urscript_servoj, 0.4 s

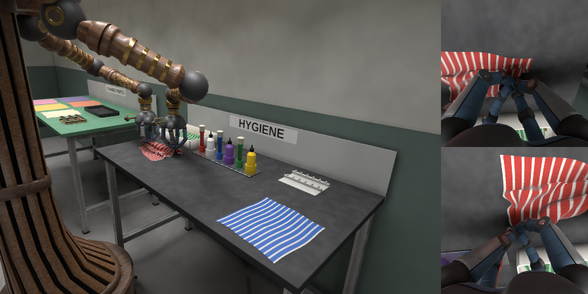R joints 41 64 -108 105 60 -81 33, 575 -100 46, -1 0 -100, 79 62 0, 0, tips 0 4 177, 14 1 171, 0 23 177, -13 3 170. L joints 40 67 -114 113 59 -79 29, 521 82 45, 0 0 -100, -61 79 0, 0, tips 0 1 176, 15 -1 171, 5 -13 168, -6 -9 182. Torso joints 462. Base. Camera -206 -1243 529, 66 67 -33, 72 -70 2
servoj([0.7154, 1.1219, -1.8844, 1.8413, 1.0544, -1.4157, 0.5743]) # right
rq_move(255) # right
set_thumb([0.000, 0.004, 0.177]) # right
set_index([0.014, 0.001, 0.171]) # right
set_middle([0.000, 0.023, 0.177]) # right
set_ring([-0.013, 0.003, 0.170]) # right
servoj([0.6940, 1.1734, -1.9871, 1.9650, 1.0309, -1.3757, 0.5006]) # left
rq_move(255) # left
set_thumb([0.000, 0.001, 0.176]) # left
set_index([0.015, -0.001, 0.171]) # left
set_middle([0.005, -0.013, 0.168]) # left
set_ring([-0.006, -0.009, 0.182]) # left
set_torso([0.462])
set_base([0.000, 0.000, 0.0000])

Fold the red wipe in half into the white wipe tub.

servoj([0.7035, 1.1247, -1.8898, 1.8204, 1.0544, -1.3970, 0.5709]) # right
set_thumb([0.000, 0.031, 0.157]) # right
set_index([-0.010, 0.000, 0.155]) # right
set_middle([0.000, -0.016, 0.149]) # right
set_ring([0.007, 0.000, 0.156]) # right
servoj([0.6930, 1.1696, -1.9897, 1.9485, 1.0259, -1.3662, 0.4906]) # left
set_thumb([0.000, -0.024, 0.157]) # left
set_index([-0.010, 0.000, 0.154]) # left
set_middle([0.000, 0.002, 0.158]) # left
set_ring([0.046, 0.000, 0.140]) # left
